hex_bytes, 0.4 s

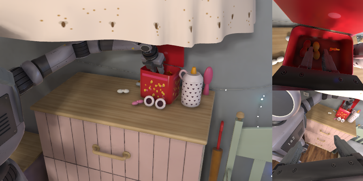R -315 239 487, 8 59 81, 95 -30 12, 94. L 104 479 1141, 30 83 48, 85 -1 -52, 28. Camera 615, 0 45 89, 100 0 0

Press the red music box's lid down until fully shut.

800800800800800800000A5276649581188A80EFEE
